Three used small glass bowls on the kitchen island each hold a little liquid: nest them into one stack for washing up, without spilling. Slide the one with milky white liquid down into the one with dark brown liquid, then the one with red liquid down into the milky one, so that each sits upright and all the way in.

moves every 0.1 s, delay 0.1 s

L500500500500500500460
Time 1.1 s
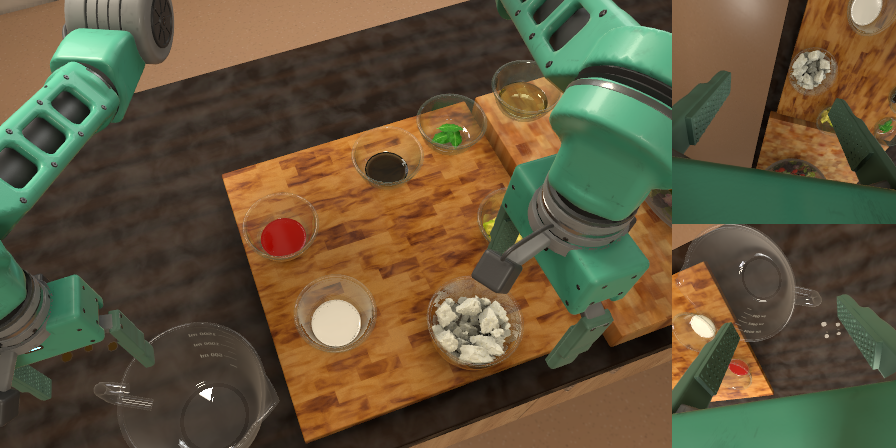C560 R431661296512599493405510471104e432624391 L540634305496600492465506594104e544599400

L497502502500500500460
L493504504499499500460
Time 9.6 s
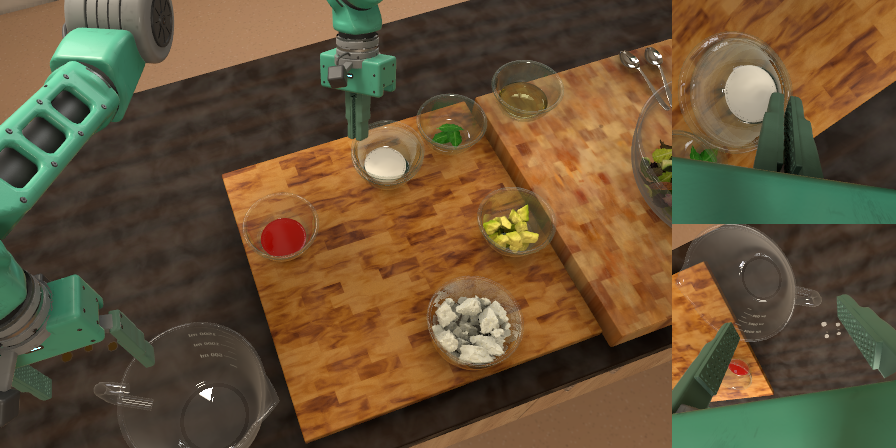C560 R431661296512599493405510471104e432623391 L502700400500586449419530550005e585619469

L500500500500500500504
hold
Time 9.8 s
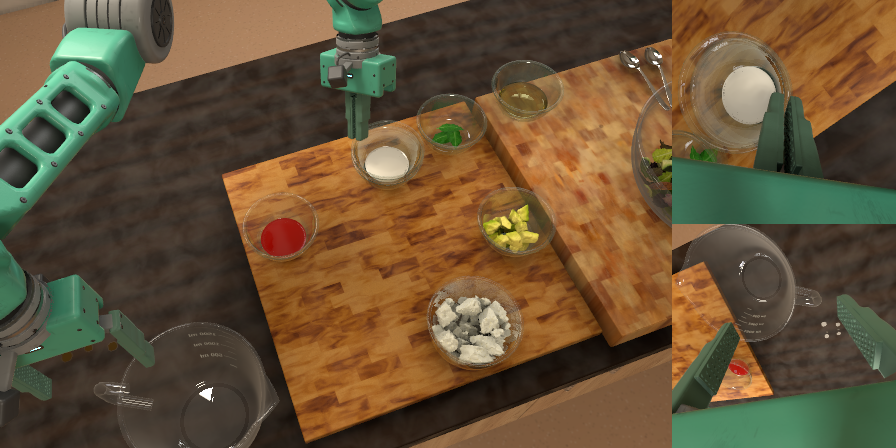C560 R431661296513599493405510471104e432623391 L502700400500586449419530550005e585619469

hold
hold
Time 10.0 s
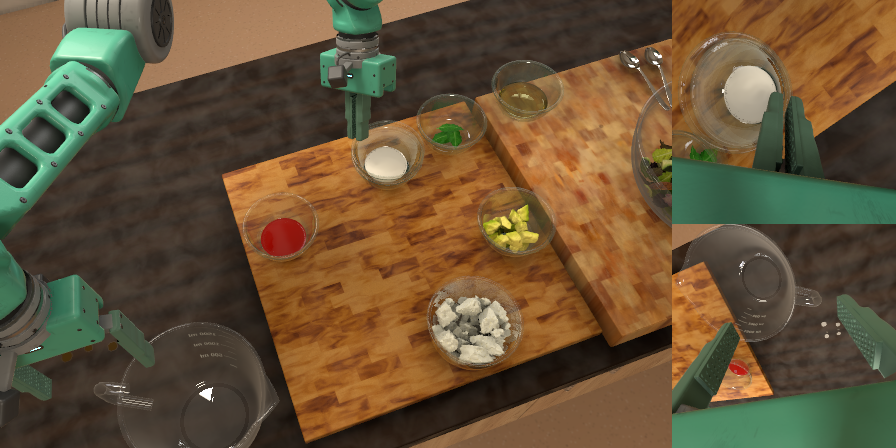C560 R431661296513599493405510471104e432623391 L502700400500586449419530550009e585619469

hold
hold
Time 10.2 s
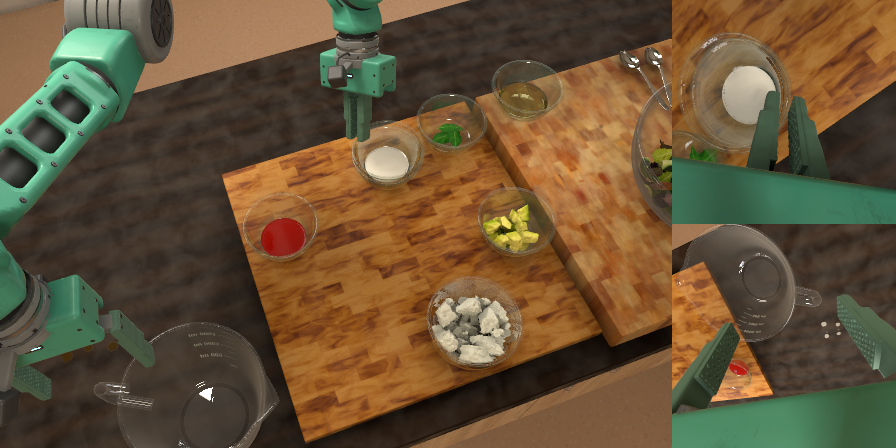C560 R431661296512599493405510471104e432623391 L501700400500586449419530550010e585619469

hold
L499495501500500500510
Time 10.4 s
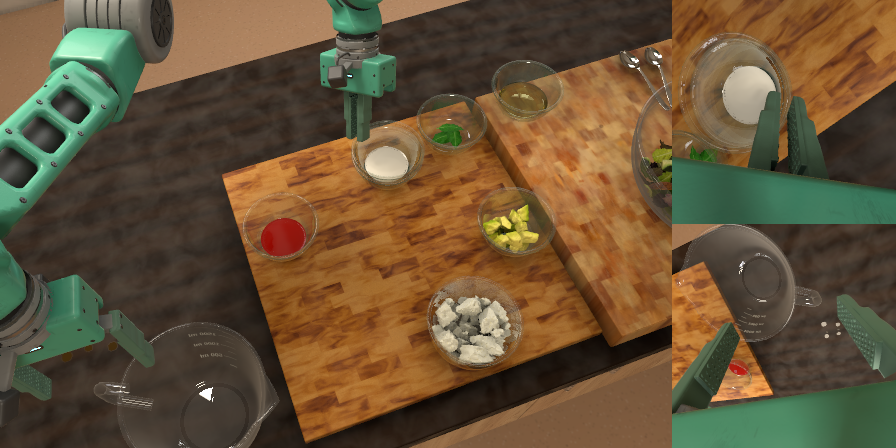C560 R431661296512599493405510471104e432623391 L502700400500586449419530550010e585619469

L496489501500501500500
L489482499500504500500
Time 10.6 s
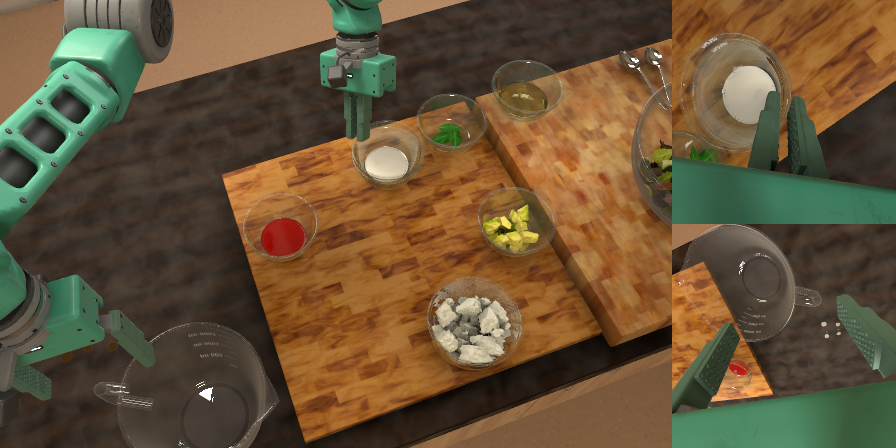C560 R431661296512599493405510471104e432623391 L501699400500586449419530550010e585619469

L480480495500508500500
L468484486500513500500
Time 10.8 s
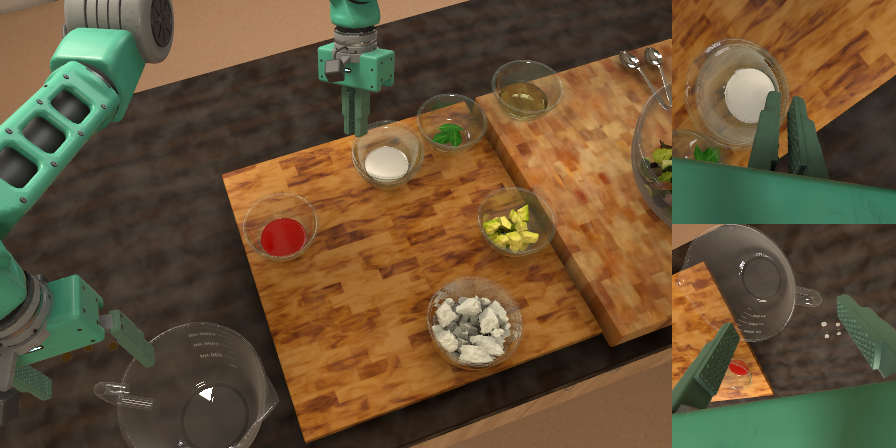C560 R431661296513599493405510471104e432623391 L500696400499586449420530552010e585619468

L460491478500516500500
L454497472500517500500
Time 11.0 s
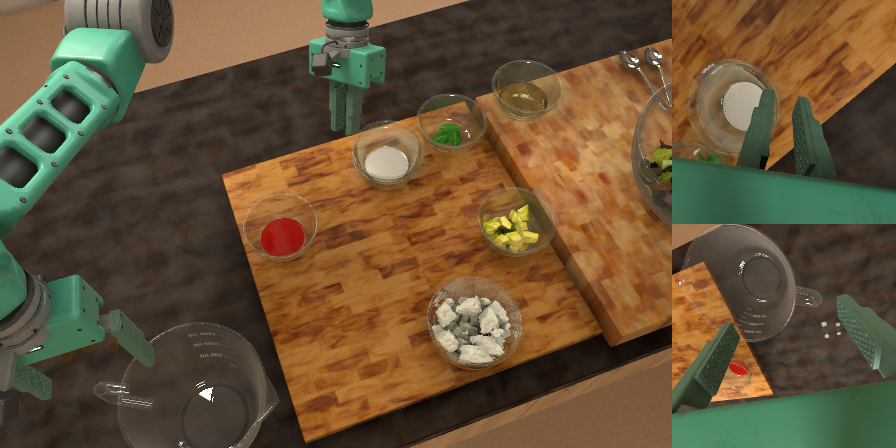C560 R431661296513599493405510471104e432623391 L496693399497586449423530556020e582620468

L453500471500517500500
L453501471500517500500
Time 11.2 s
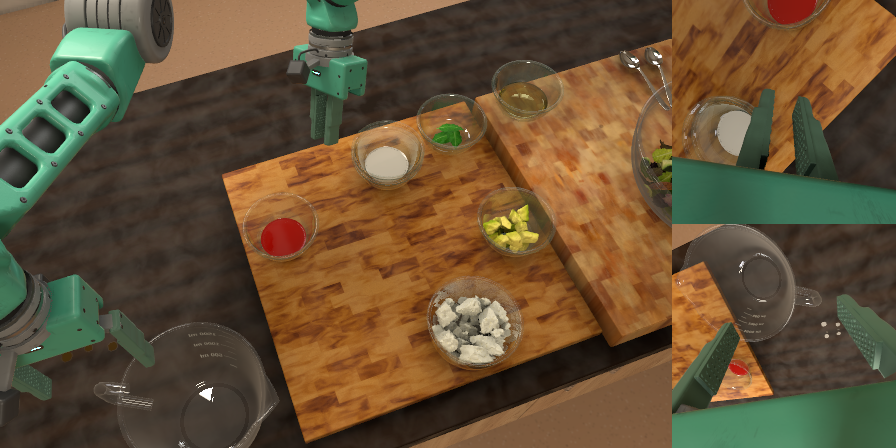C560 R431661296512599493405510471104e432623391 L486692392489586450432530566020e575623467

L455501472500517500500
L461503475500516500500
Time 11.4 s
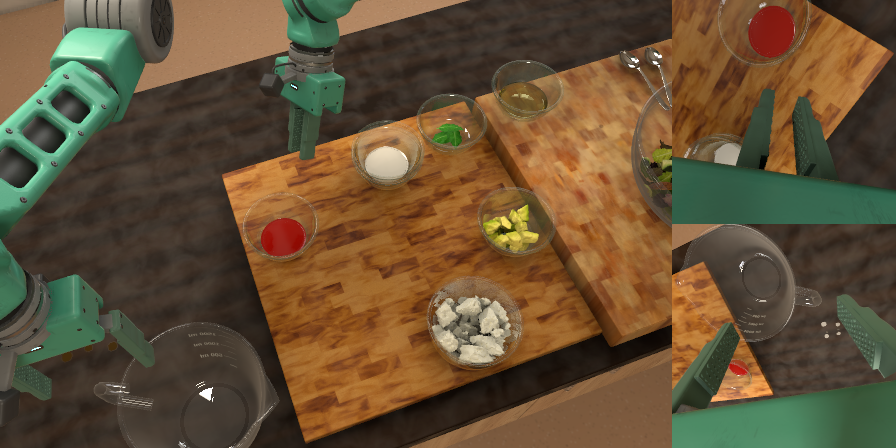C560 R431661296512599493405510471104e432623391 L479692387485586451438530572020e567627465

L468505479500513500500
L479507485500509500500
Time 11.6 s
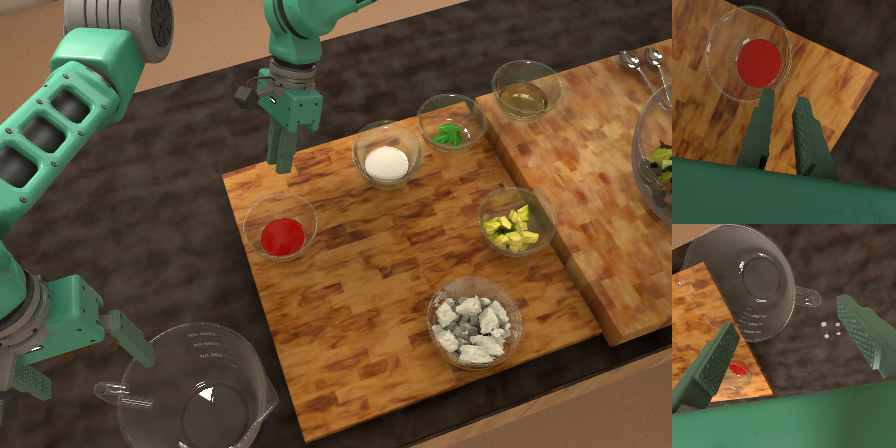C560 R431661296512599493405510472104e432623391 L469693380479586454448530580020e560629462

L488507490500505500500
L496506496
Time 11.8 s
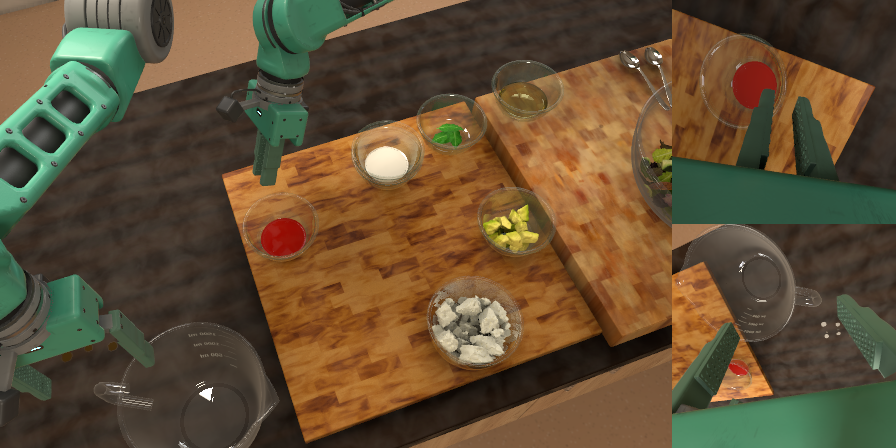C560 R431661296512599493405510471104e432623391 L464694376476586455454531583020e556630459

L499502498500501501500
L500501500
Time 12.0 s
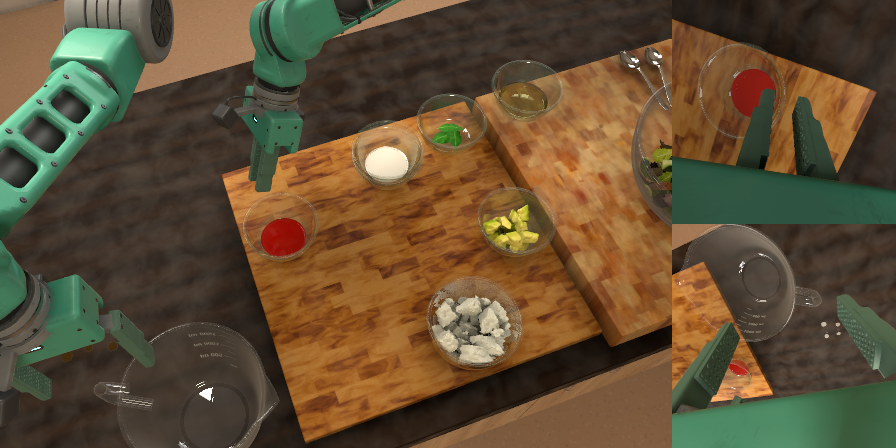C560 R431661296512599493405510471104e432623391 L463695375475586456456531584020e555630458

hold
hold
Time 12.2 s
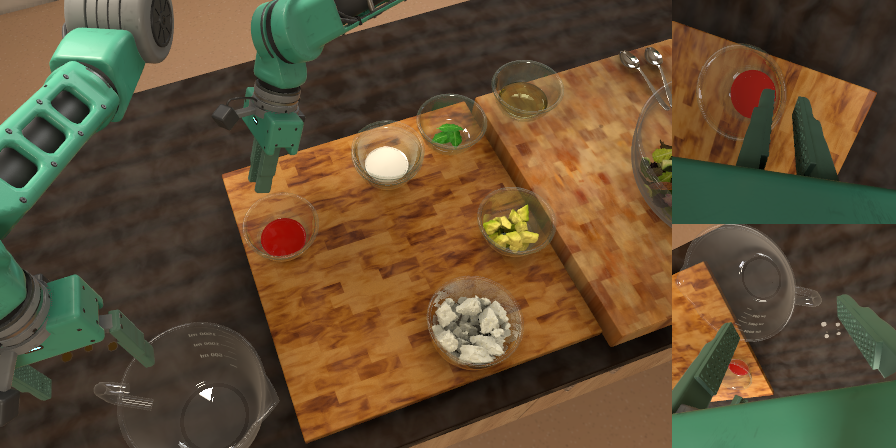C560 R431661296512599493405510471104e432623391 L463695375474586456456530585020e555630459

L501504499
L502509498500500499500
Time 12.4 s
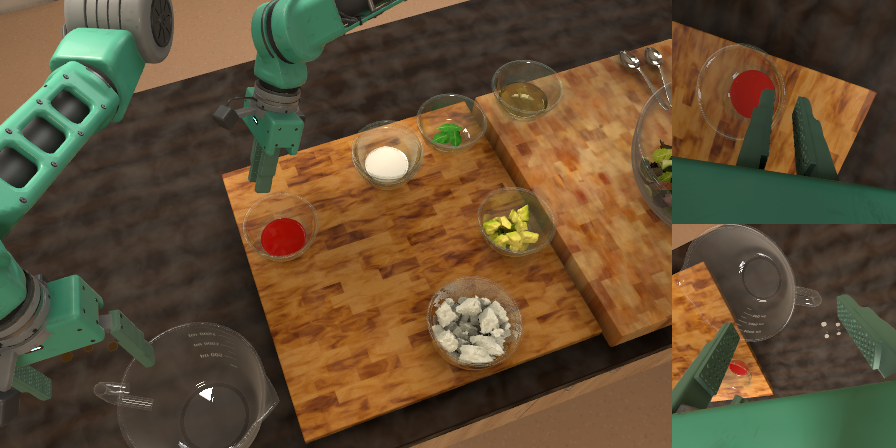C560 R431661296512599493405510471104e432623391 L463695375474586456456530585020e555630459

L503515497
L502517496
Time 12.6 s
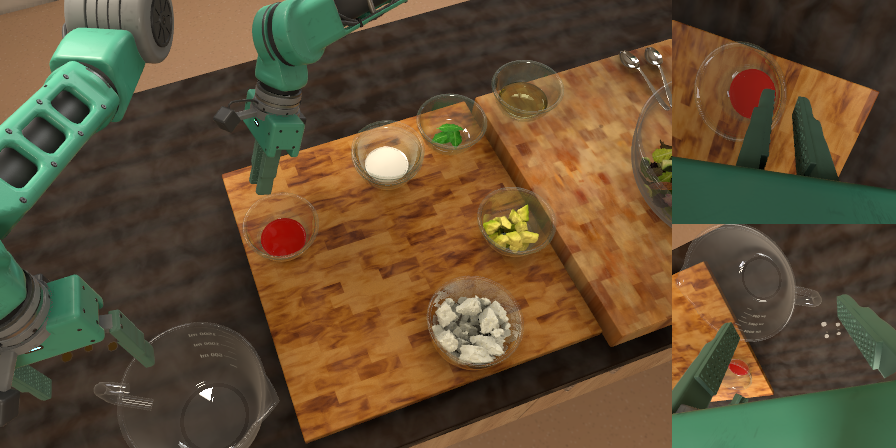C560 R431661296513599493405510471104e432623391 L463697375475586456456530585020e555630459

L502516496501500500500
L501512496
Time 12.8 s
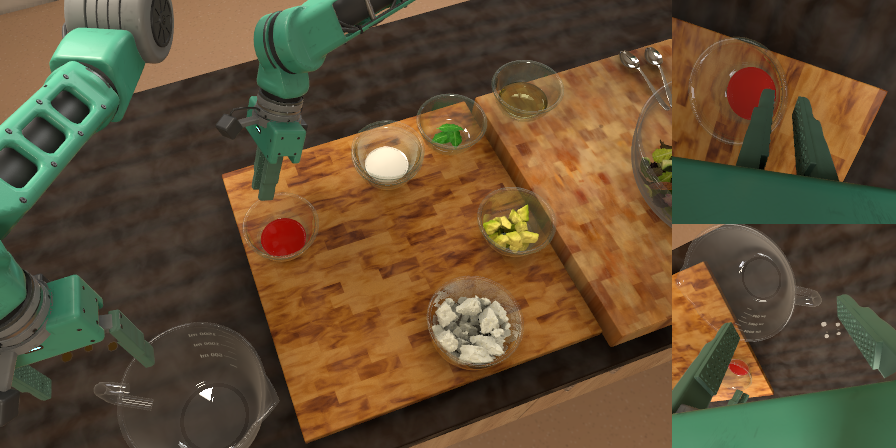C560 R431661296512599493405510471104e432623391 L464700374475586456456530585020e554631458

L501507498
hold
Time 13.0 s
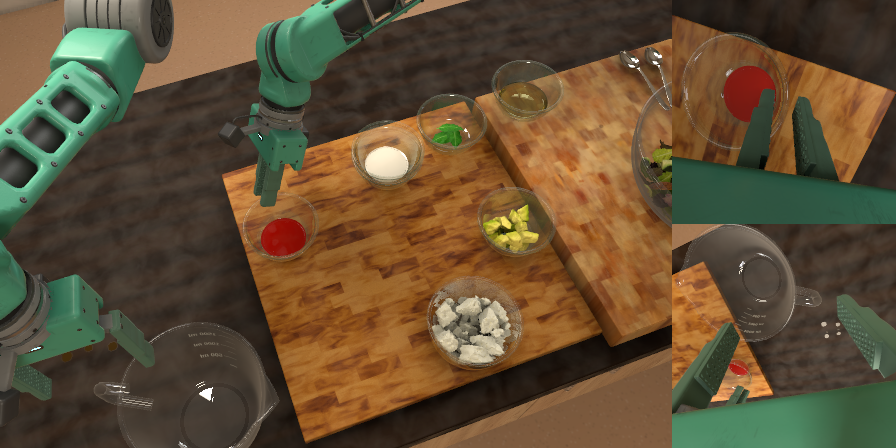C560 R431661296512599493405510471104e432623391 L464703373475587457456530585020e553631458

hold
L500499500500500500480
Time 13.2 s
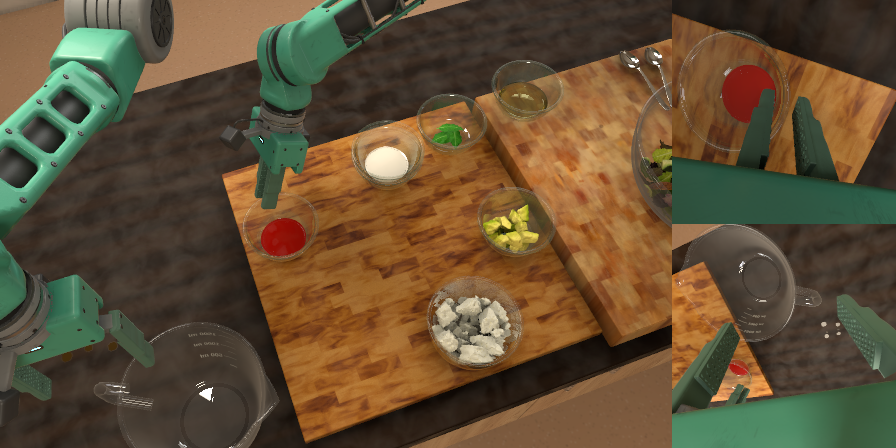C560 R431661296512599493405510471104e432623391 L464704373475587457456530585020e553631458

hold
hold
hold
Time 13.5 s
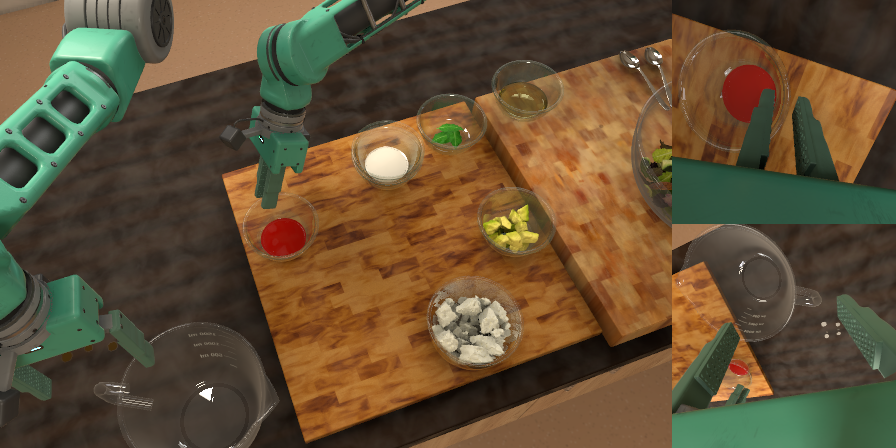C560 R431661296512599493405510471104e432623391 L464704373475587457456530585020e553631458

hold
hold
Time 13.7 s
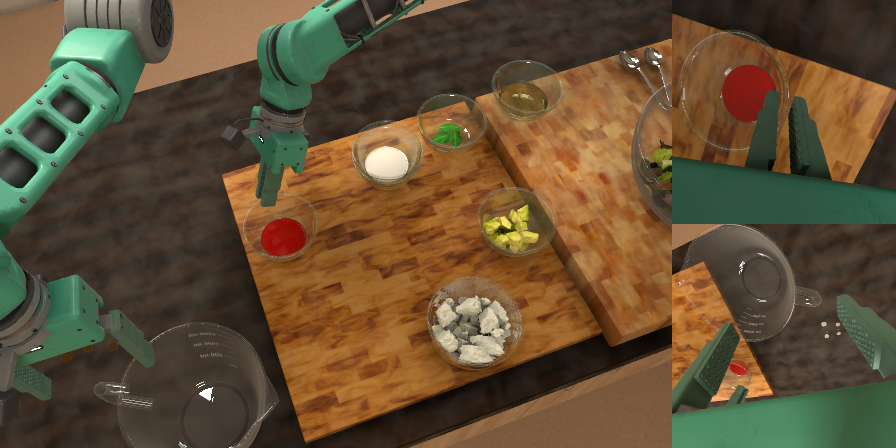C560 R431661296512599493405510471104e432623391 L464704373475587457456530585013e553631458

hold
hold
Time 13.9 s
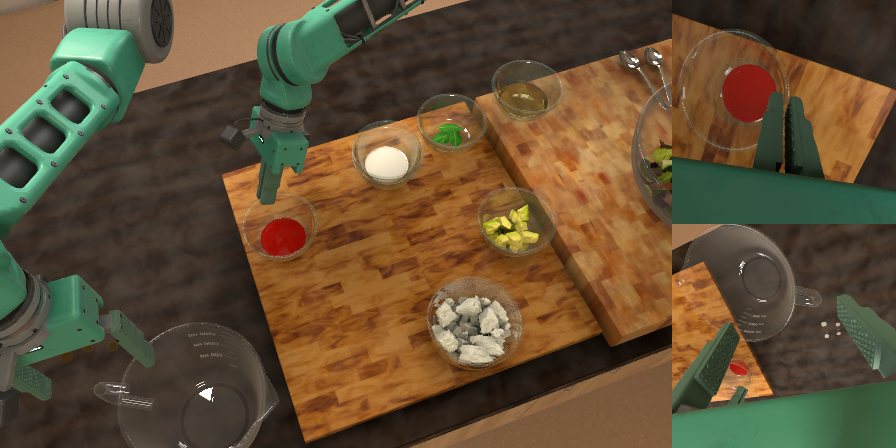C560 R431661296512599493405510471104e432623391 L464704373475587457456530585006e553631458

hold
hold
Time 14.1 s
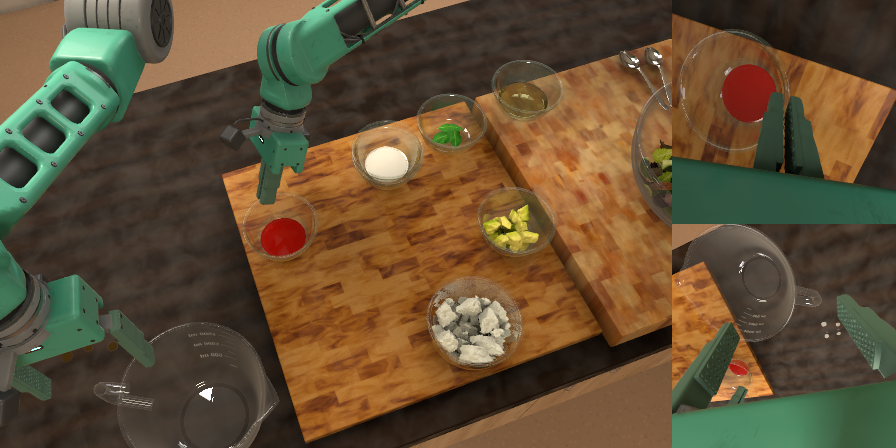C560 R431661296512599493405510471104e432623391 L464704373475587457456530585005e553631458

L500499500
L500493500499499500500
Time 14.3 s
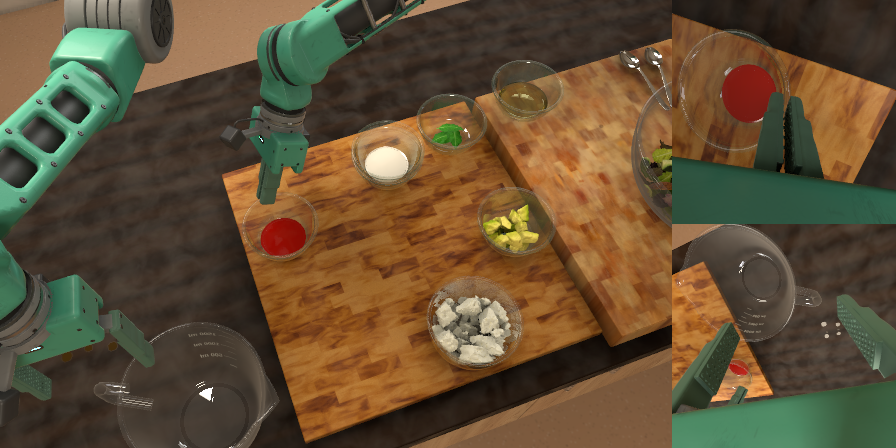C560 R431661296512599493405510471104e432623391 L464704373475587457456529585005e553631458

L500485500499498500500
L502473500499495500500
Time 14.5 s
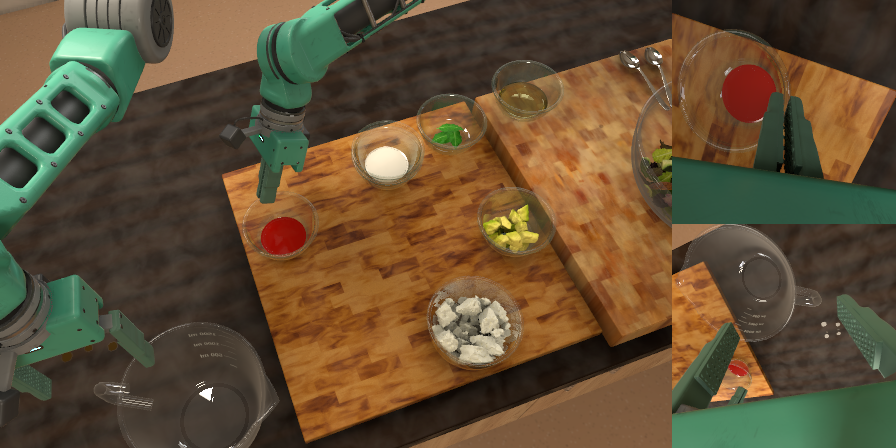C560 R431661296513599493405510471104e432623391 L464702373475586456455530584005e553631458

L506464502500491500500
L517460510500488500500
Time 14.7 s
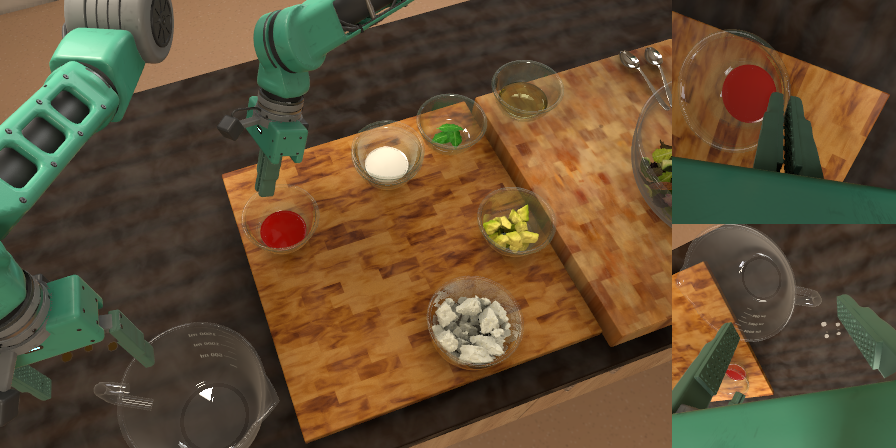C560 R431661296513599493405510471104e432623391 L464698373476586456453530583005e554631458

L530463519500485500500
L543475528500484499500
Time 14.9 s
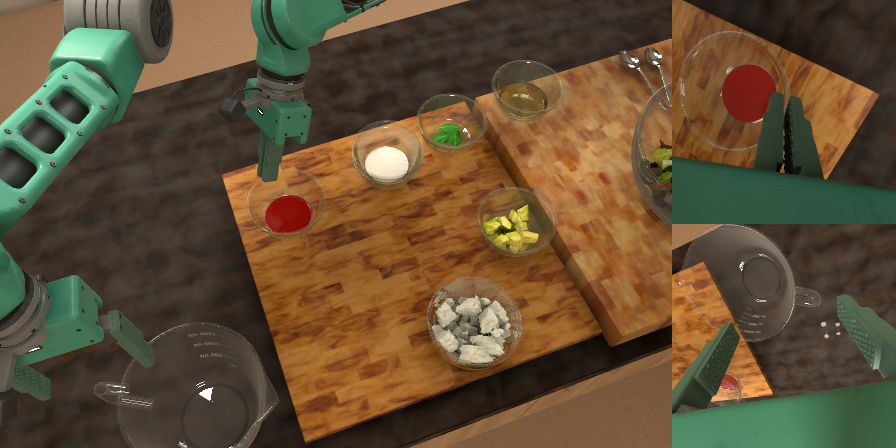C560 R431660296513599493405510471104e432623391 L468688376480586454445530578005e556630460

L549487532500483499500
L552496534499484499500
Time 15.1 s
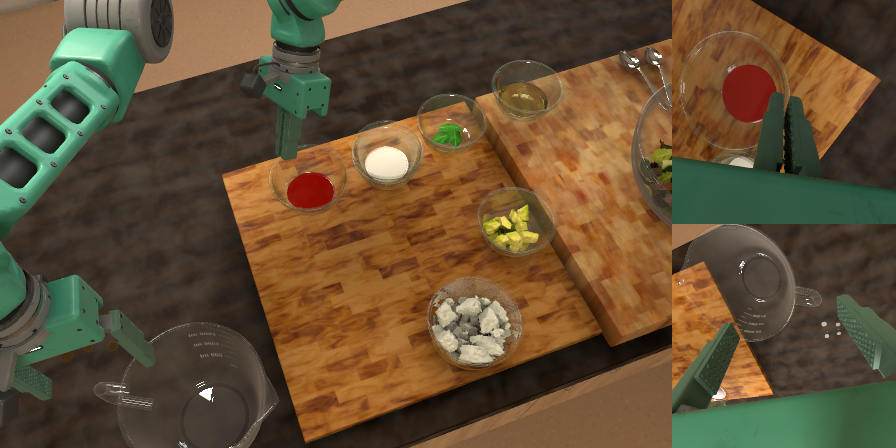C560 R431661296513599493405510471104e432623391 L477684382486587452437530572005e563627463

L551500533499484500500
L547501530500486500500
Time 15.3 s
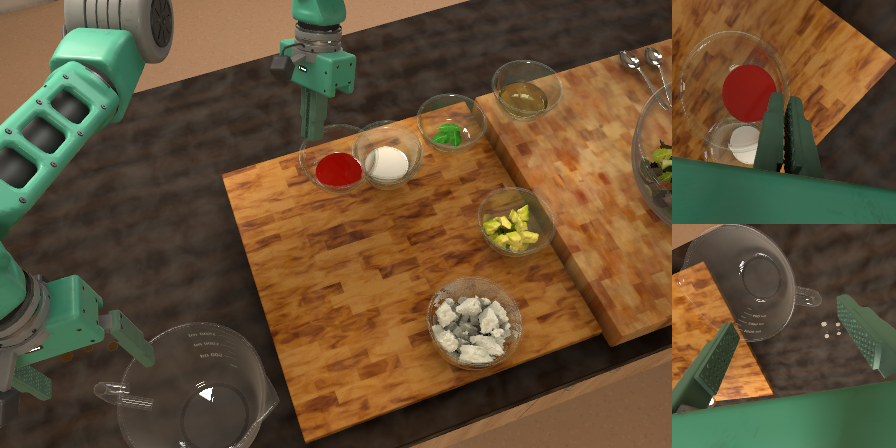C560 R431661296513599493405510471104e432623391 L486683389491586450429530564005e571624467

L540502526500488500500
L529503519500491499500
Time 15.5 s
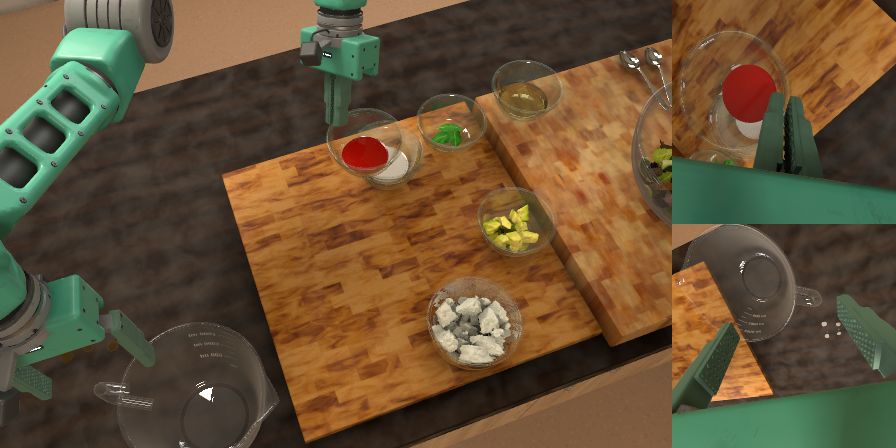C560 R431661296513599493405510471104e432623391 L495683395496586450424530557005e580620470

L520503513500493499500
L510502506
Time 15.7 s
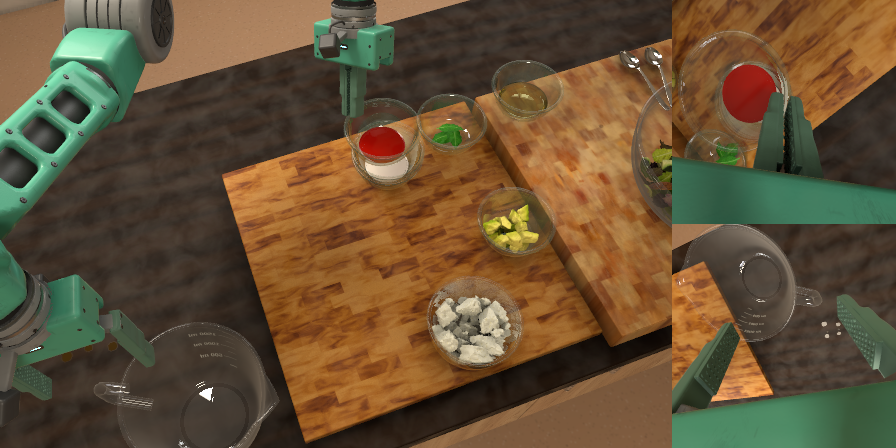C560 R431661296513599493405510471104e432623391 L499684398498586449421530554005e585617470

hold
hold
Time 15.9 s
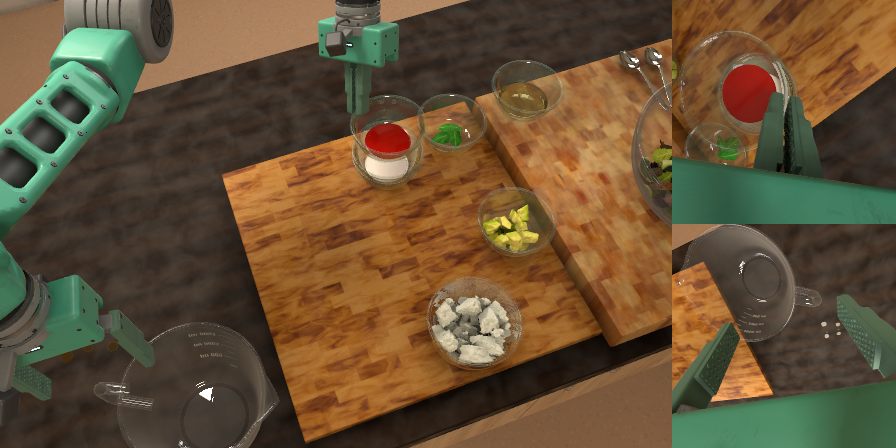C560 R431661296513599493405510471104e432623391 L502684400500586450419530551005e587616470

hold
L500504500
L500510501
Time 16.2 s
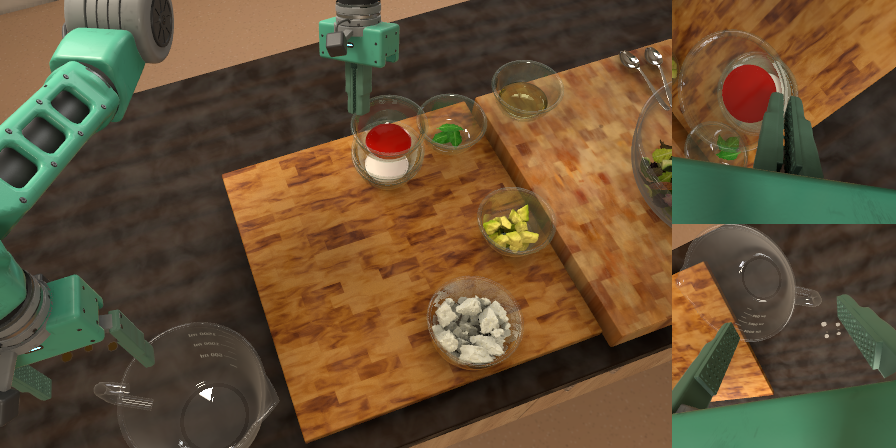C560 R431661296512599493405510471104e432623391 L502685400500586450419530551005e587616470

L500517501499500500500
L500520500
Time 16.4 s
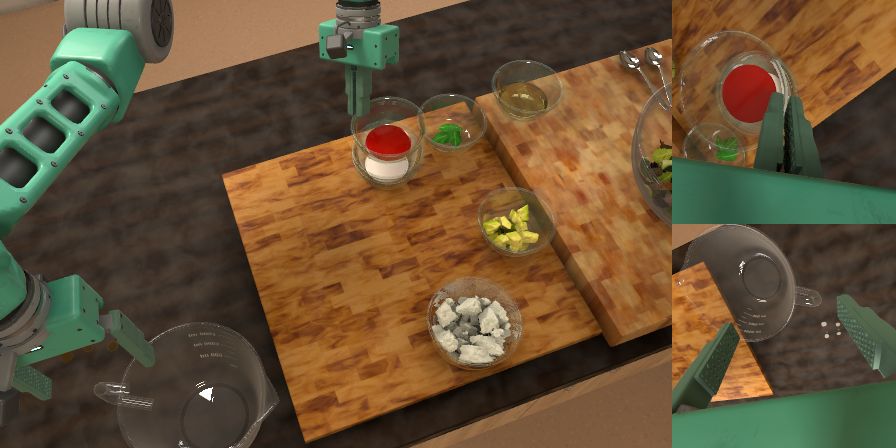C560 R431661296512599493405510471104e432623391 L502686400500586450419530551005e587616470

L500520500
L500517500
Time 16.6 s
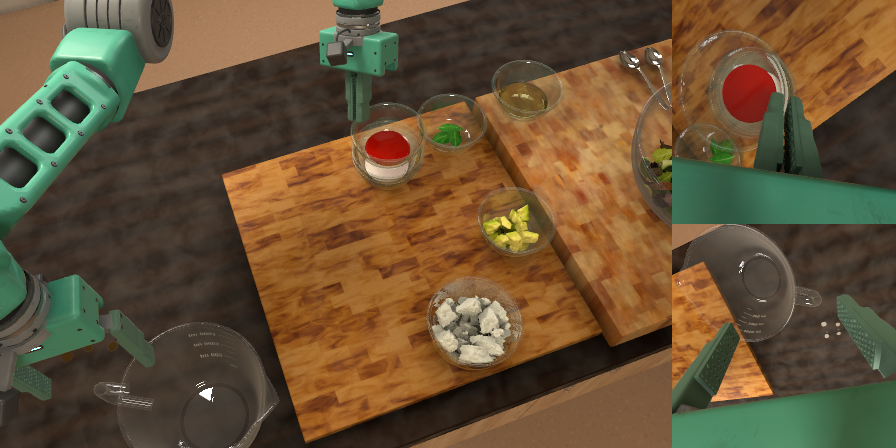C560 R431661296512599493405510471104e432623391 L502690400500586449419530551005e587617469

L500513500
L500509500
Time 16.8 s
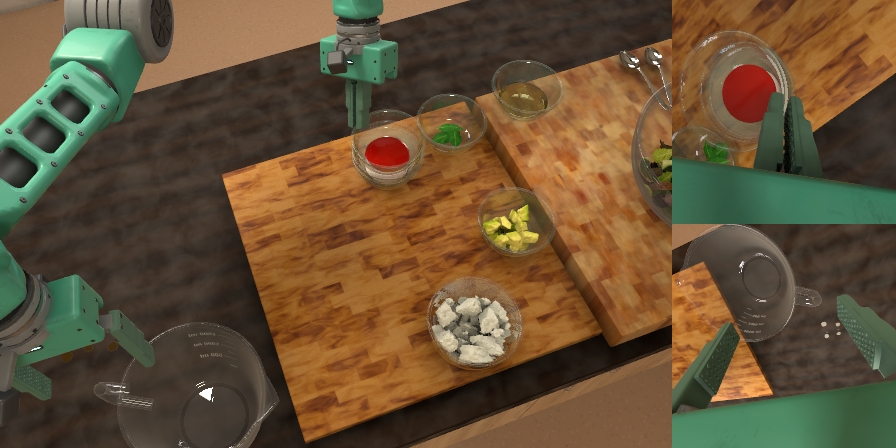C560 R431661296512599493405510471104e432623391 L502694400500586449419530551005e586618469

L500505500
L500502500
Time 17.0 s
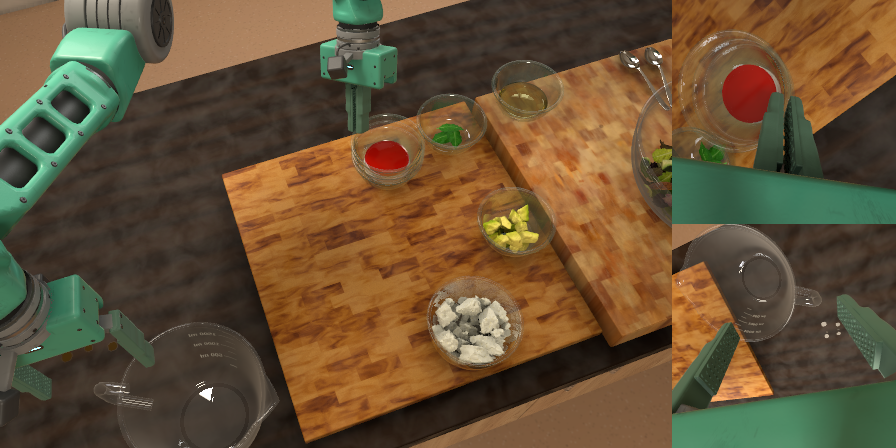C560 R431661296512599493405510471104e432623391 L502696400500586449419530551005e586618469

L500500500
hold
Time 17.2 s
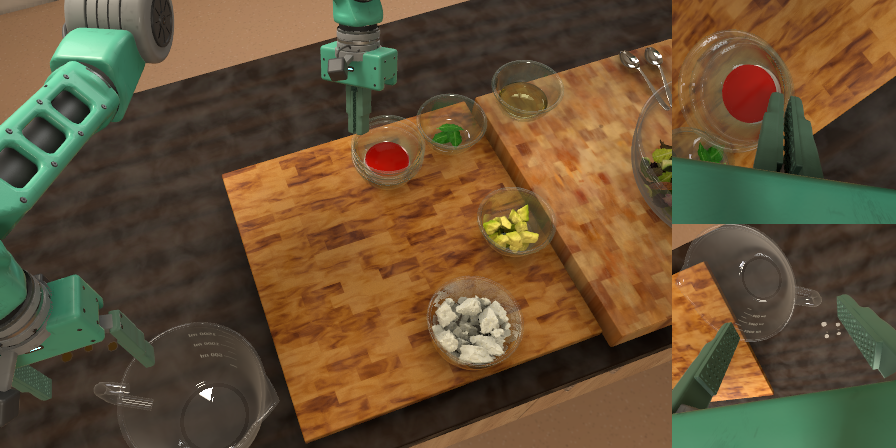C560 R431661296513599493405510471104e432623391 L502697400500586449419530551005e586618469

hold
L500500500500500500510
L500500500500500500504
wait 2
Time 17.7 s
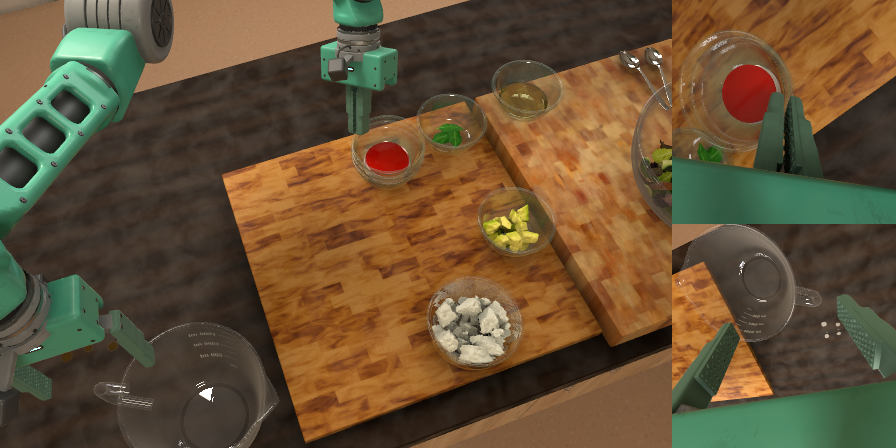C560 R431661296513599493405510471104e432623391 L502697400500586449419530551005e586618469

hold
hold
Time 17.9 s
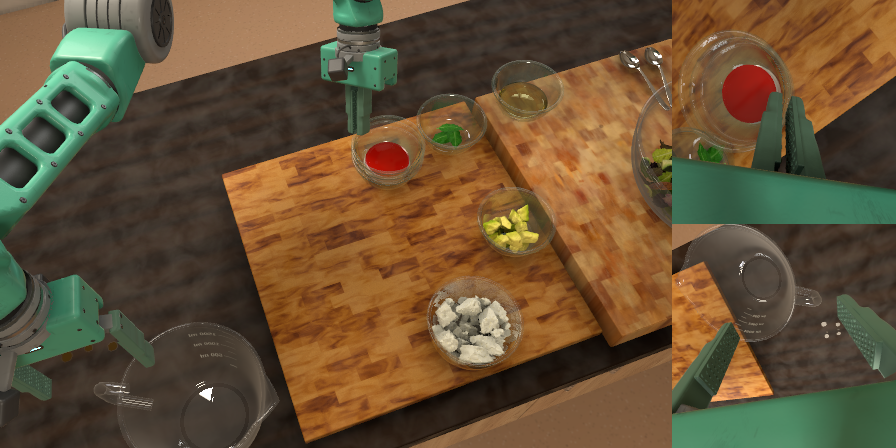C560 R431661296512599493405510471104e432623391 L502697400500586449419530551010e586618469

hold
hold
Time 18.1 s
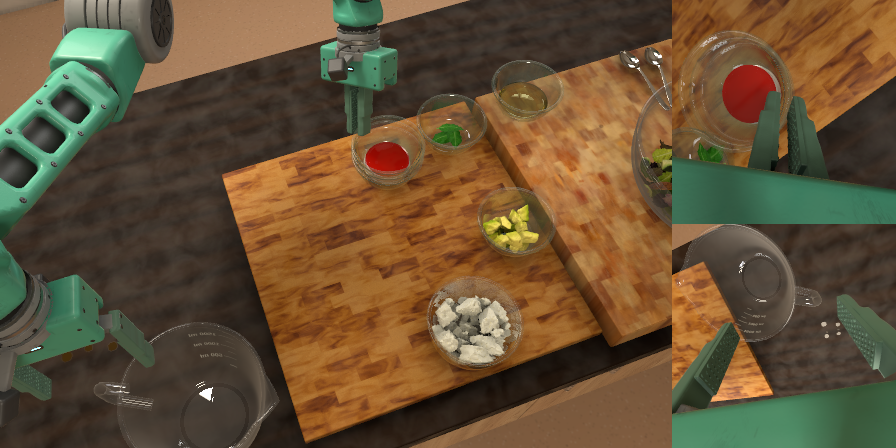C560 R431661296512599493405510471104e432623391 L502697400500586449419530551010e586618469

L498495501500500500540
L497488502500500500540
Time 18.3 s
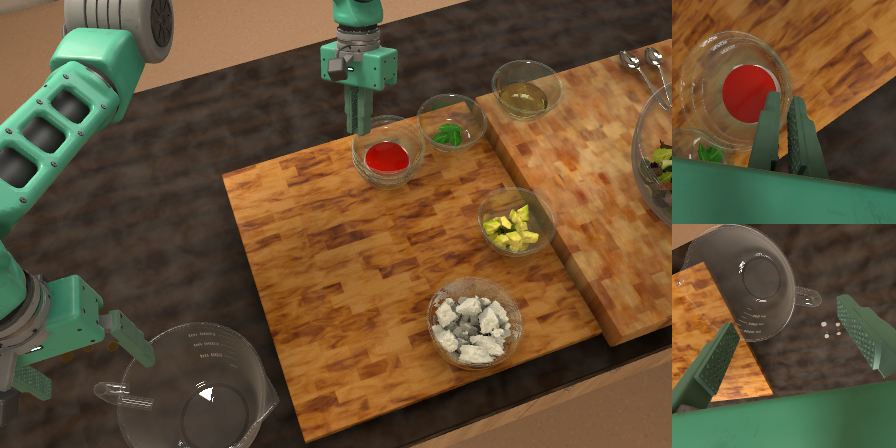C560 R431661296512599493405510471104e432623391 L502697400500586449419530551010e586618469

L495477503500500500540
L496469504500500499540
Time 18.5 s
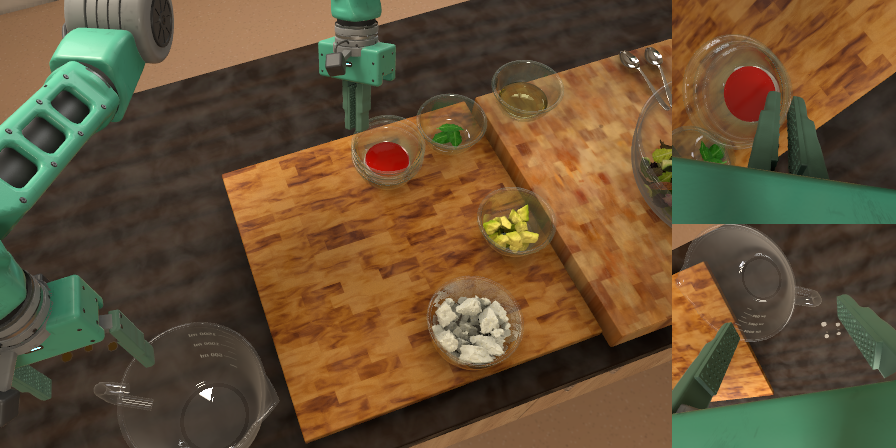C560 R431661296512599493405510471104e432623391 L501694401500586449419530551010e586618469

L497459502500500500540
L500454499500500500540
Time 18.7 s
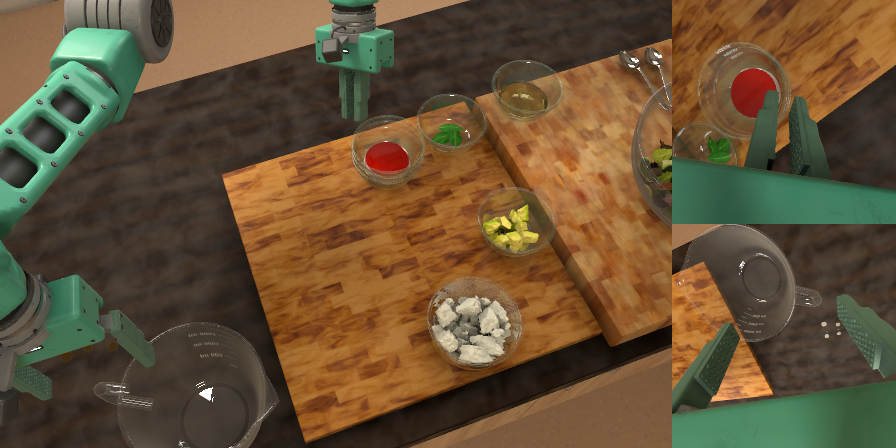C560 R431661296513599493405510471104e432623391 L500687401500586449420530551017e587617468

L503455497500500500540
L504461497500500499540
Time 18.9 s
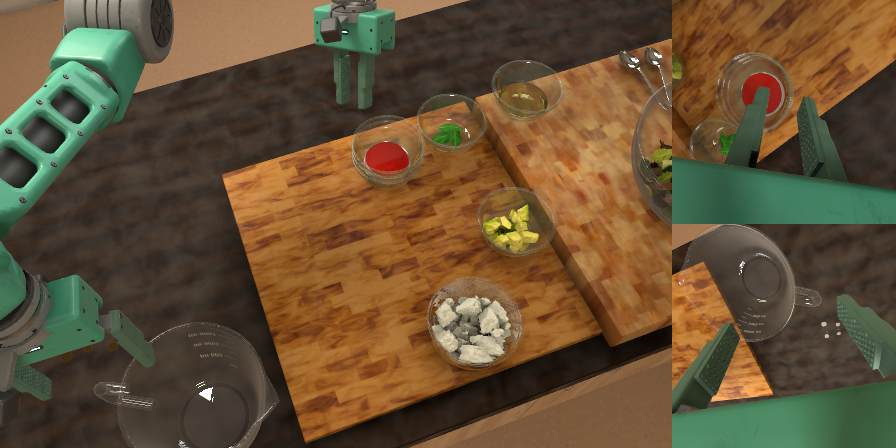C560 R431661296513599493405510471104e432623391 L500677401500586449419530551034e588616468

L504471497
L503481497
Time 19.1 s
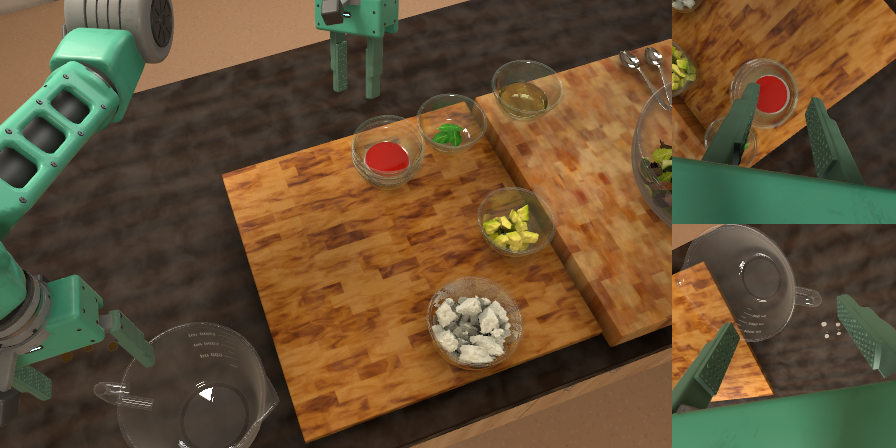C560 R431661296513599493405510471104e432623391 L501672401500586449420530551048e588614469

L502491499
hold
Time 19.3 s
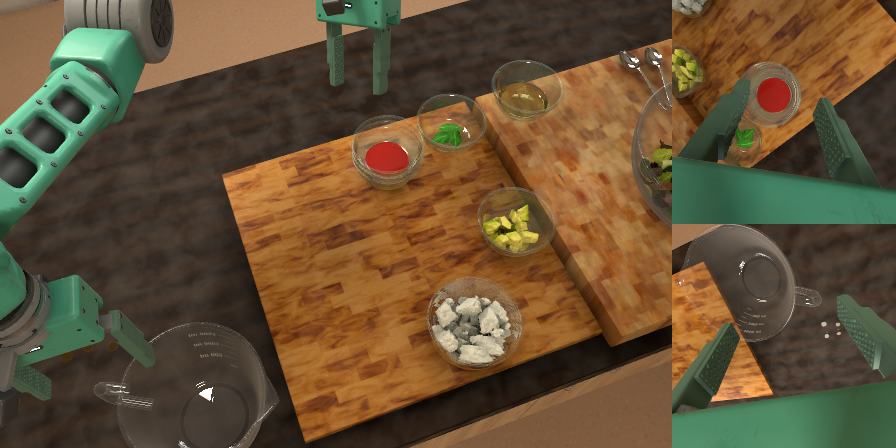C560 R431661296513599493405510471104e432623391 L502667400500586449420531551070e588614470

hold
hold
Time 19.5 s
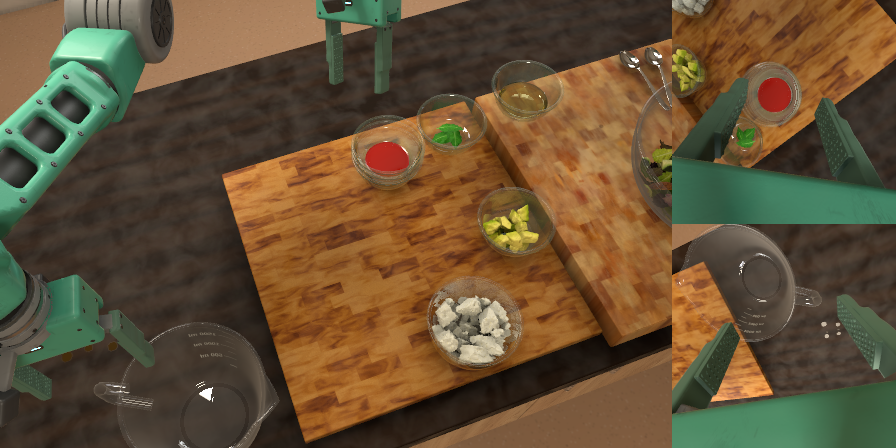C560 R431661296513599493405510471104e432623391 L502667400500586449420531551070e588613470

hold
hold
